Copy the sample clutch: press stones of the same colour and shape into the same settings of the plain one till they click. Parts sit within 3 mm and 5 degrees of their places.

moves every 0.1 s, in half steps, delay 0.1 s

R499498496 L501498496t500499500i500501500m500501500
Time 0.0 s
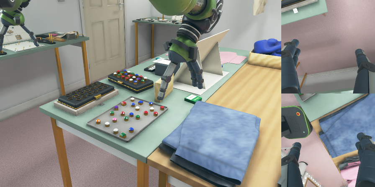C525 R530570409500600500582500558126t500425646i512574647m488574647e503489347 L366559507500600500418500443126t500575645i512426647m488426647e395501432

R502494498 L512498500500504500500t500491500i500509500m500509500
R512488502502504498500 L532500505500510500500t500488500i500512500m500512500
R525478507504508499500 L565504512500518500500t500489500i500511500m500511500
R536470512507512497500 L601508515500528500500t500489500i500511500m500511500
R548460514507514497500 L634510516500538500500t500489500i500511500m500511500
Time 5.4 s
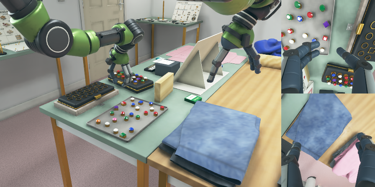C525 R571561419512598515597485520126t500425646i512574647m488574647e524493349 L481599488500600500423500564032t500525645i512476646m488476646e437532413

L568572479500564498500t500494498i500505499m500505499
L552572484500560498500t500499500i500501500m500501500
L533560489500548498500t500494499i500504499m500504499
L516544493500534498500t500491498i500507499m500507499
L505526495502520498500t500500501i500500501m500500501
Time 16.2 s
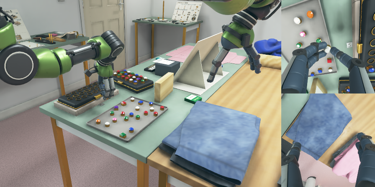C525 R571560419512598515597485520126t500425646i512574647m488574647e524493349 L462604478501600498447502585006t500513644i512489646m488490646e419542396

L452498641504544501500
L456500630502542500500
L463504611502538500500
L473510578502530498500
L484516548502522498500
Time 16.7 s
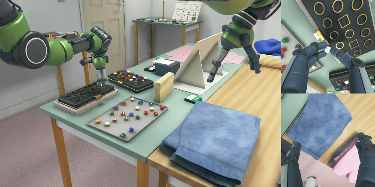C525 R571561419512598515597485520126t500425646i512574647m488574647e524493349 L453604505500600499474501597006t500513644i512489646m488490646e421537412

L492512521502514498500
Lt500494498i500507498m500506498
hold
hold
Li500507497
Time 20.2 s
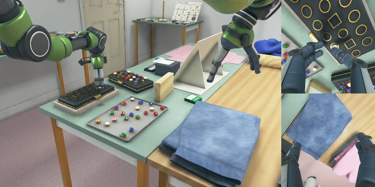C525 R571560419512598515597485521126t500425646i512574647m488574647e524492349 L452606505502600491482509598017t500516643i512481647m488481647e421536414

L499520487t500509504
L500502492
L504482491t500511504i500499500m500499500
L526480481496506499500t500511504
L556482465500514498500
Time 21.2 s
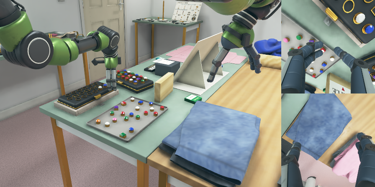C525 R571560419512598515597485520126t500425646i512574647m488574647e524493349 L472603493501600492505508600024t500522646i512480647m488481647e423538407

L623504421507550495500
L620502423507550497500
L621504421507552497500
L620510423505552497500
L616520424504550499500
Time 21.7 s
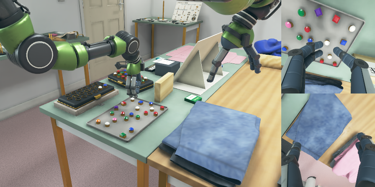C525 R571560419512598515597485521126t500425646i512574647m488574647e524493349 L497604477501600496541503591023t500521645i512480647m488481647e428539401

L601532435504548499500
L580544447504542499500
L550546466504534499500
L524540481502524498500
L508524491502514498500
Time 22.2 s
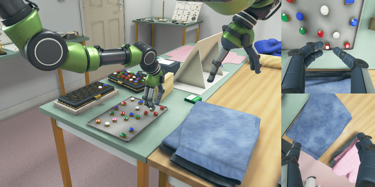C525 R571561419512598515597485521126t500425646i512574647m488574647e524493349 L515612466500600499567501574023t500521645i512480647m488481647e436537401

hold
L498502498
hold
hold
L498514498
L496530497t500496500i500505500m500505500
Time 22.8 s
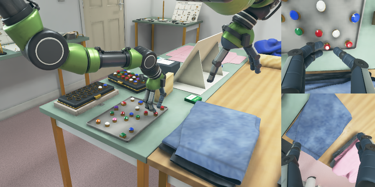C525 R571561419512598515597485520126t500425646i512574647m488574647e524493349 L516615466500600500570500571023t500521645i512480647m488481647e437536401

L496534497t500495500i500506500
L498526498t500495500i500506500m500506500
Lt500495500i500506500m500506500
Lt500495500i500506500m500506500
Lt500501500i500506500m500501500
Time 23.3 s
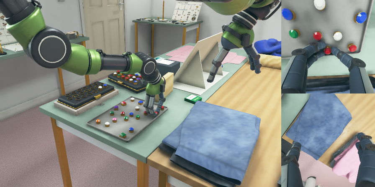C525 R571560419512598515597485520126t500425646i512574647m488574647e524493349 L516620466500600500570500571010t500515646i512488647m488486648e438535402

Lt500501500i500506500m500500499
L498500498500502500500t500498499i500502499m500504498
L498496500t500492498i500504498m500507498
L498478500t500487495i500506496m500510497
L494456501500498500500t500489496
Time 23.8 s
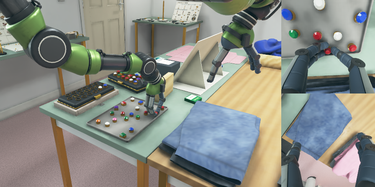C525 R571561419512598515597485520126t500425646i512574647m488574647e524493349 L515620466500600500571500571006t500513645i512494646m488486647e438535402

L478432510500492500500i500504498m500511496
L453422521500482500500t500492497
L420428539500472500500i500501500m500512495
L393444553500464500500t500491496m500513495
L376464564500458500500t500490496i500502500m500515495
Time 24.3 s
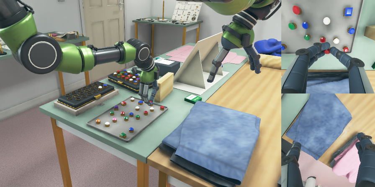C525 R571560419512598515597485521126t500425646i512574647m488574647e524493349 L505606471501600500560500580004t500512645i512496645m488486648e430539399

L367478568500456500500t500488495i500503499m500515494
L367490568500454502500t500489495m500516494
L365494568500454502500
L365498568500454502500m500516493
L365498568502456500500t500491497i500501500m500515494
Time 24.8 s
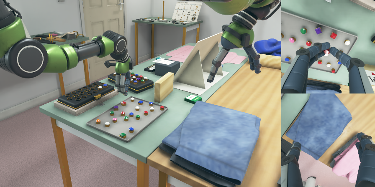C525 R571561419512598515597485520126t500425646i512574647m488574647e524493349 L477604486501600499532500595003t500512644i512496645m488486648e421541399

L367498568502456500500t500490496i500502499m500516493
L368500566502456502500t500491497i500501500m500515494
L381500561500458502500t500489495m500516493
L397504552500462502500t500491496m500515494
L427510536500470500500t500489495m500516493
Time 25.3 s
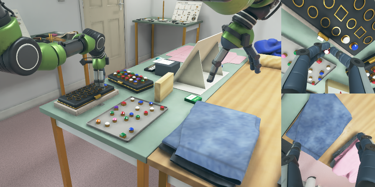C525 R571560419512598515597485520126t500425646i512574647m488574647e524493349 L453604499501600500504500600003t500512645i512496645m488486648e417541402

L454514523502478500500t500491496m500515494
L478512508502486502500t500493497i500499500m500513494
L491506502
hold
Li500499501
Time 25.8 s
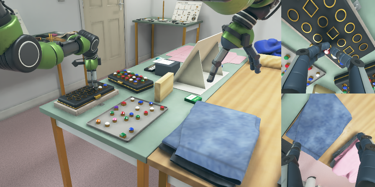C525 R571560419512598515597485520126t500425646i512574647m488574647e524493349 L446606503500600500491500600004t500512645i512496645m488486647e416540405

hold
hold
L498506498
L498514498
L498518498
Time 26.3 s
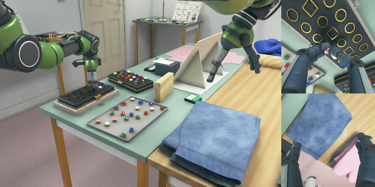C525 R571560419512598515597485521126t500425646i512574647m488574647e524493349 L445608503500600500491500600004t500512645i512496645m488486647e416540405

L498514498t500494498m500510496
Lt500498499m500504499
Lt500501500i500499500m500499500
L498500498t500502500i500497500m500498500
Lt500503500i500496500m500497500
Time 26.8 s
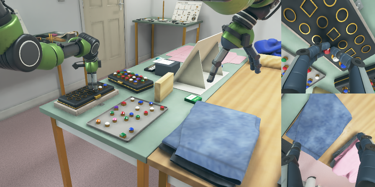C525 R571560419512598515597485520126t500425646i512574647m488574647e524493349 L445609503500600500491500600006t500514645i512496645m488484647e416540405

Lt500504500i500494501m500496500
Lt500506500i500486501m500496499
Lt500503500i500487501m500498499
Li500492501m500500499
Lm500501500
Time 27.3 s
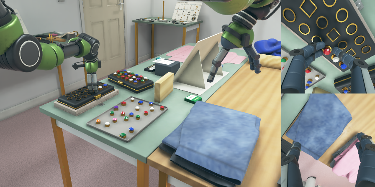C525 R571560419512598515597485520126t500425646i512574647m488574647e524493349 L445609503500600500491500600020t500519645i512483646m488481646e416540405

Li500498501
Lt500501500
L500494498
L501474496i500497501
L501454494498500498500
L505454477488500498500i500499500
L508472463478500497500i500501500
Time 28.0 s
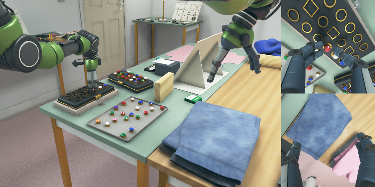C525 R571560419512598515597485521126t500425646i512574647m488574647e524493349 L446604502501600499491501600022t500520645i512480647m488481647e416540405

L507498465478500497500
L505518478
L500530490
L498534491
L498530491t500501501
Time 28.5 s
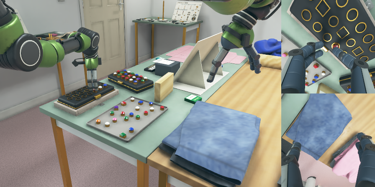C525 R571560419512598515597485521126t500425646i512574647m488574647e524493349 L447606498502599490491510599018t500517643i512482647m488481647e416540406

L498526489
Lt500504503
Lt500505504
Lt500506504
Lt500507505
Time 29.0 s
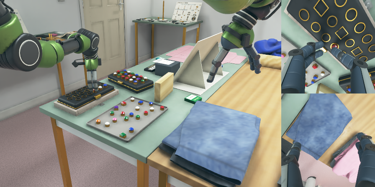C525 R571560419512598515597485521126t500425646i512574647m488574647e525492349 L447606499502600491491509599016t500515643i512482647m488481647e416540406

L499512487t500508505
L500490492t500509505
L512480482496500501500t500510504
L536482467498498502500
L558478447502496500500
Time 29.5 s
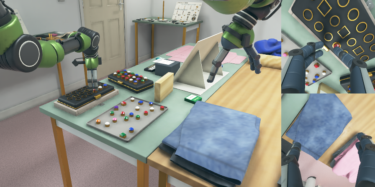C525 R571561419512598515597485520126t500425646i512574647m488574647e525492349 L448604497501599490491510599024t500523648i512482647m488481647e416540405

L572468427504492501500t500497498
L576444422506488501500t500495497
L570418429508488502500
L572420429508486502500
L582446421508486502500t500499500
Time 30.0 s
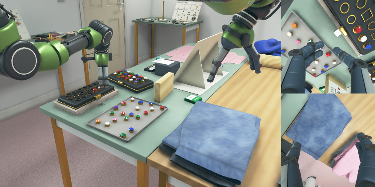C525 R571560419512598515597485520126t500425646i512574647m488574647e524493349 L463593482501600495483505598021t500520646i512482647m488481647e418542396

L587476414506486501500
L585492418506488499500
L569496433506490499500
L549498449
L529498467502496500500
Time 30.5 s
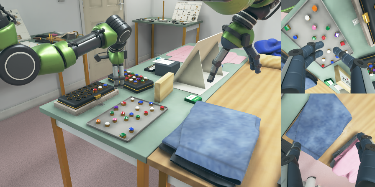C525 R571560419512598515597485521126t500425646i512574647m488574647e524493349 L478590468501600499475501597021t500520646i512482647m488481647e420543392

hold
L506500493500498500500
hold
hold
L498498500
hold
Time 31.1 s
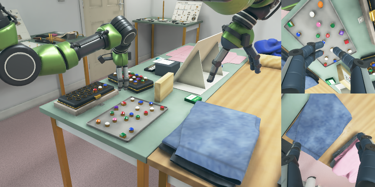C525 R571560419512598515597485521126t500425646i512574647m488574647e524493349 L481590466500600500474500596021t500520646i512482647m488481647e421543391

R497506495e504500503 L498506500e504508503
R497520495e504516503 L498520498e504522503
R497540495e504532503 L498540498e504538503
R499556496e504538503 L498556498e502548502
R499562496e505540505 L500562498e502552502
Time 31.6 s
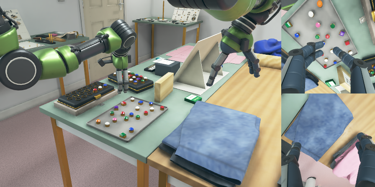C525 R571566419512598515597485521126t500425646i512574647m488574647e524498349 L481595466500600500474500596021t500520646i512482647m488481647e421548391

R498560498e505540505 L500562498e502554502
R498554498e504546503 L500554498e504554503
R497554495e504548503 L498554498e502556502
R497552495e502548502 L498552498e502554502
R497552495e502546502 L498552498e502554502
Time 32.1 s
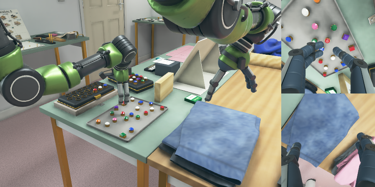C525 R571579419512598515597485521126t500425646i512574647m488574647e525508349 L481608466501600500474500596021t500520646i512482647m488481647e421559391

R497546495e502550502 L498546498e504552503
R497534495e500548500 L498534498e504550503
hold
hold
hold
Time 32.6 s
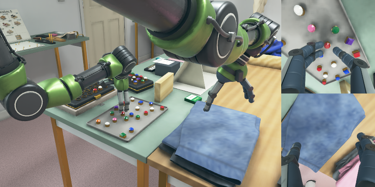C525 R571586419512598515597485520126t500425646i512574647m488574647e524517349 L481615466501600500474500596021t500520646i512482647m488481647e421567391

R497498495
hold
hold
L500518500
L500534500t500495500i500504500m500504500
L500538498t500494500i500505500m500505500
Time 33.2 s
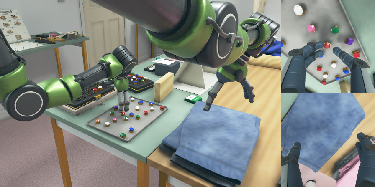C525 R571585419512598515597485520126t500425646i512574647m488574647e524518349 L481616466500600500474500596021t500520646i512482647m488481647e421568391

L500526498502500500500t500494500i500505500m500505500
L500512498t500494500i500505500m500505500
L498504498t500494500i500502500m500505500
Lt500499500i500500499m500505500
L498500498t500494497i500505498m500503498
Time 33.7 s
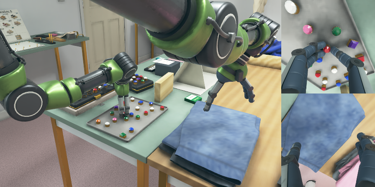C525 R571585419512598515597485520126t500425646i512574647m488574647e524518349 L481620466500600501474499596009t500513646i512486647m488487647e421568391

L498484498t500490495i500509497m500507497
L496462499t500486493i500512496m500509495
L484434509t500491496i500508497m500507497
L464418523i500508497
L437424546
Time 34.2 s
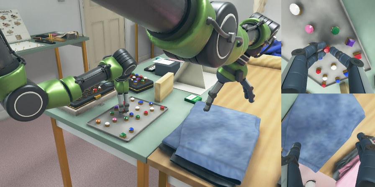C525 R571586419512598515597485520126t500425646i512574647m488574647e524518349 L481615466500600501474499596007t500511645i512487647m488488646e421568391

L413440564
L396462578
L387478583
L384490584
L387496583i500509497
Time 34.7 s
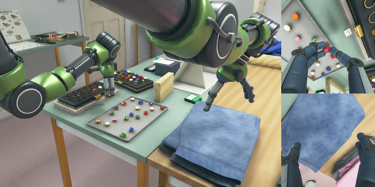C525 R571586419512598515597485521126t500425646i512574647m488574647e524518349 L464604479501600500474500596007t500511645i512487647m488488646e418568394

L396500576
L411504565
L438510544
L460516526
L481512510
